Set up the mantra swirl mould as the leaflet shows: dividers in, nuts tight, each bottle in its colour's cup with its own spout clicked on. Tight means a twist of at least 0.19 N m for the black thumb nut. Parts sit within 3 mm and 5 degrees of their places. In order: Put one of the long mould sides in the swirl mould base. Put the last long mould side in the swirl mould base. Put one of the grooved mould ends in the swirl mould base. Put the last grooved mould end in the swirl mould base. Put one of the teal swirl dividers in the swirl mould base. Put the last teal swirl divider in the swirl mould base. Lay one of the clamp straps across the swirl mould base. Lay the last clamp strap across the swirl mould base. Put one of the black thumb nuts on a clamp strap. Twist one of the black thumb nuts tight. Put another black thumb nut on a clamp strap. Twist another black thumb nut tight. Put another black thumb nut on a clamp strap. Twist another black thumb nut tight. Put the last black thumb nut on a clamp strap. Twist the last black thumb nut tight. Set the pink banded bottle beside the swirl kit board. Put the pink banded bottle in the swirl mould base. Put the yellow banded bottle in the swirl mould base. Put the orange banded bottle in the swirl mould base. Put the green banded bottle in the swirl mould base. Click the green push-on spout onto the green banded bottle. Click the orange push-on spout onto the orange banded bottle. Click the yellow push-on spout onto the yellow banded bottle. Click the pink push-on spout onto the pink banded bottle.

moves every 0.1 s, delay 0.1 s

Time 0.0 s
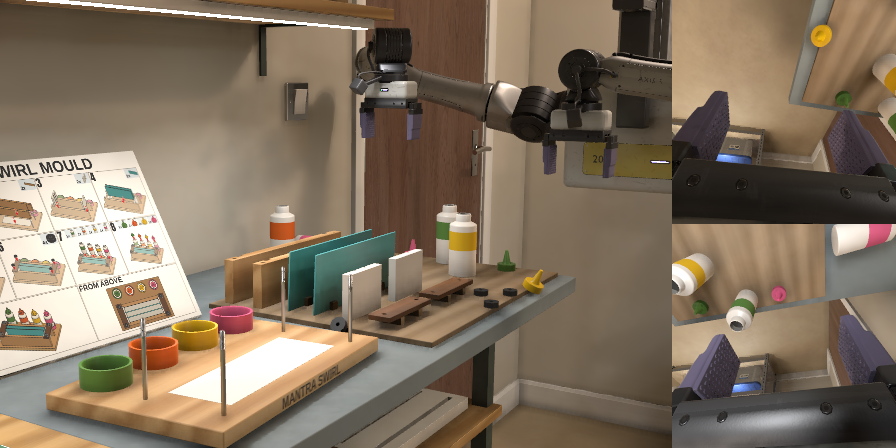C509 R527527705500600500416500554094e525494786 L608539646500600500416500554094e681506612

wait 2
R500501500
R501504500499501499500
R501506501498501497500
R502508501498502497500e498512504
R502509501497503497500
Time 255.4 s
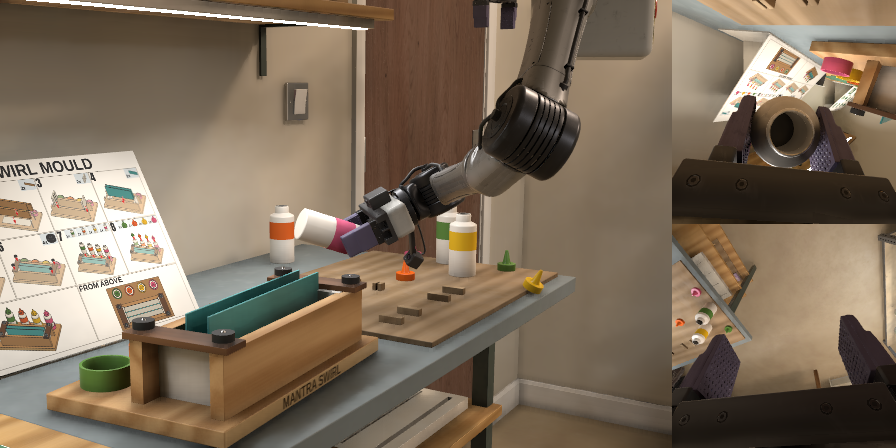C509 R595467798500600500573500569094e671396781 L500562608413542475532511406050e564514545

L485488481513471515500
L486488481514472515500
L486489481516472514500
L485489481517473514500
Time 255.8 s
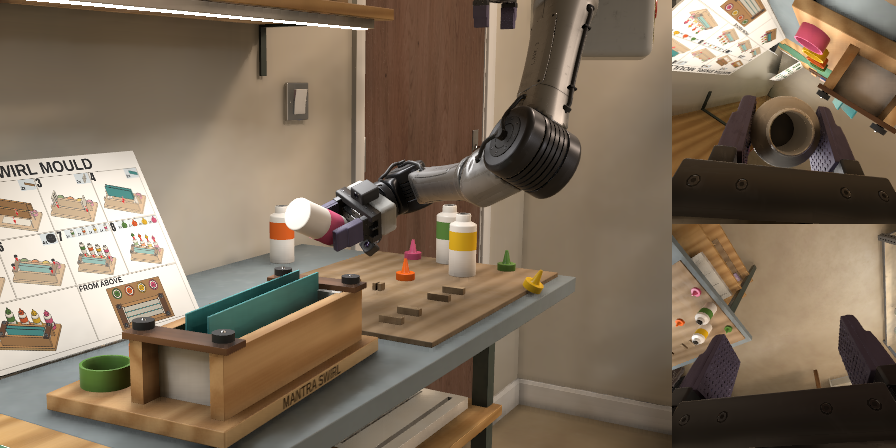C509 R595467798500600500573500569094e671396782 L494557600420533449560535428050e566521552

L486489482518475514500
L486489483520476514500
L486490483521477514500
L486490484522478515500e497507512
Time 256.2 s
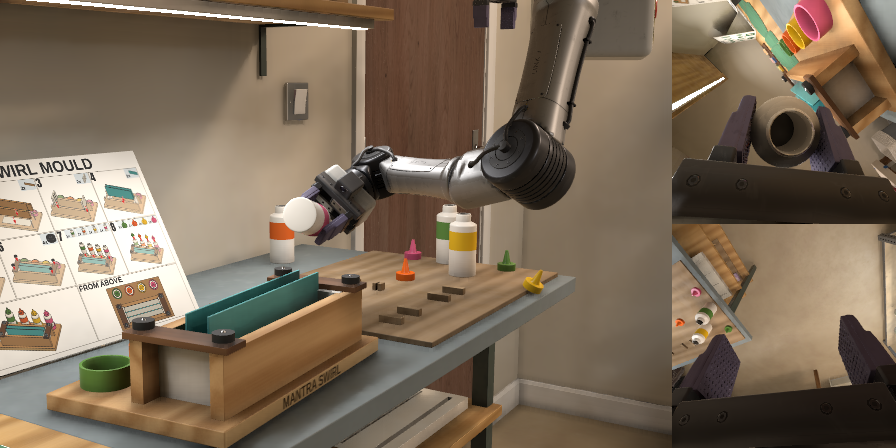C509 R595467798500600500573500569094e671396782 L487552591439537429570567475050e566526559

L486491484522479515500
L485491485524481514500
L484491486525483514500
L484490486526484515500
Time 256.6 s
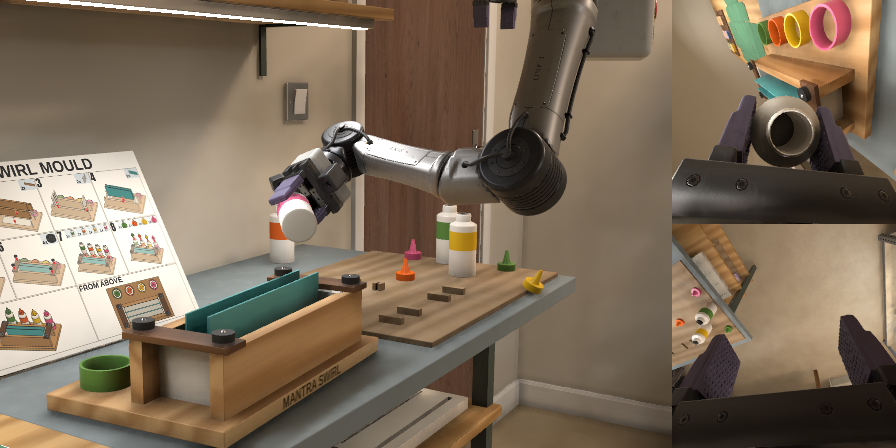C509 R595467798500600500573500569094e671396781 L482548585451549428556581517050e566529565

L484490486526485515500
L484491487527486515500
L483491487528488515500
L483490487529490515500
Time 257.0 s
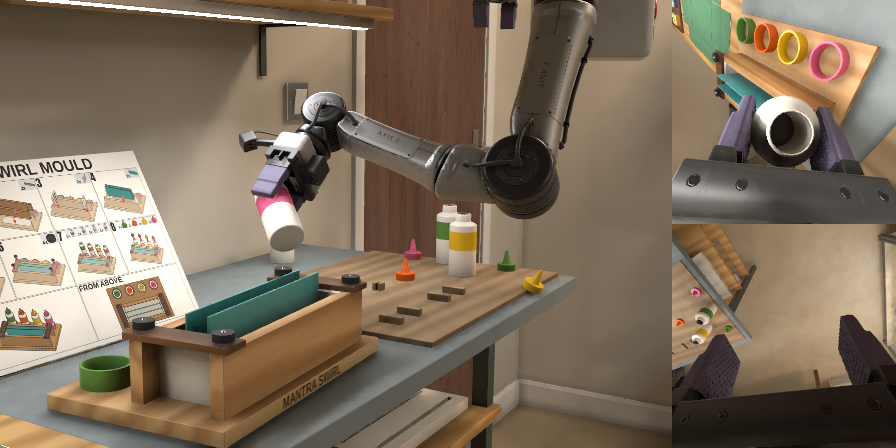C509 R595467798500600500573500569094e671396781 L474544578454568443526572564050e566532569

L483490488529491515500
L483492490529492515500
L484494491529494515500
L486495492530496515500
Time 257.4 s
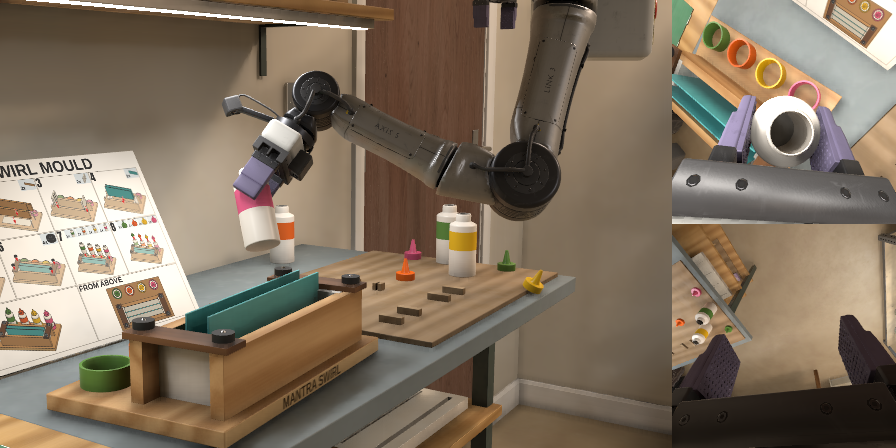C509 R595467798500600500573500569094e671396781 L466540573443576469502539592050e567534574

L487498493529497514500
L488505492521499511500
L489514491512500506500
L493526494505500503500
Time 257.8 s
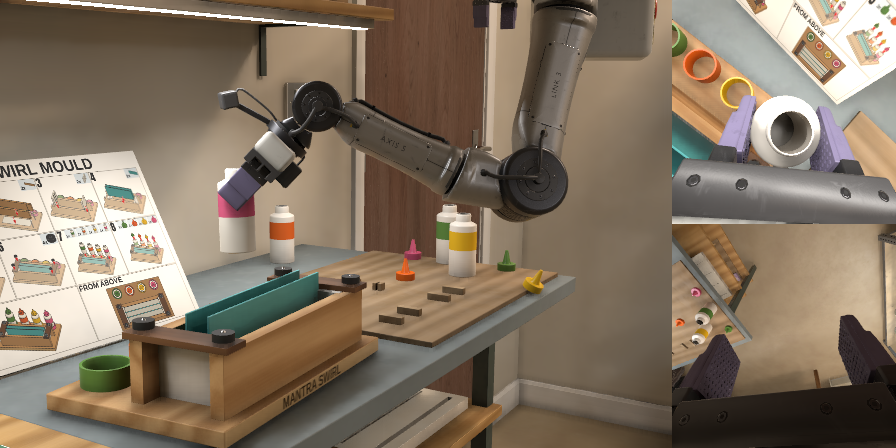C509 R595467798500600500573500569094e671396781 L460541570430571495495503600050e569535577

L497536498
L500538500
L500532500
L500521500
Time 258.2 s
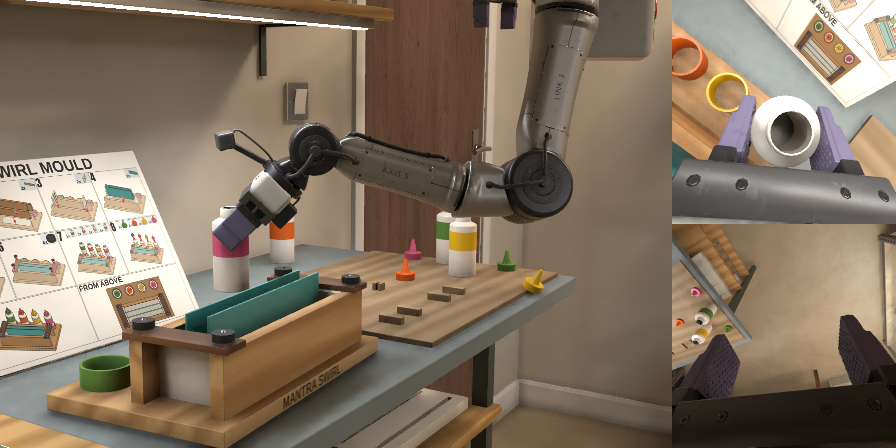C509 R595467798500600500573500569094e671396781 L459554568429570496495500600050e571536578

L501512500
hold
L500501500
hold
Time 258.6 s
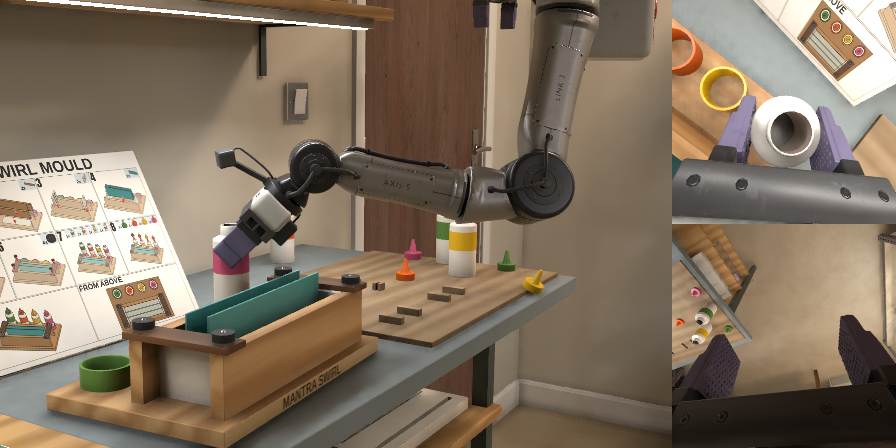C509 R595467798500600500573500569094e671396781 L459560568429570496495500600050e572537579

hold
L500504499
L500508499
L500510500
L500508500
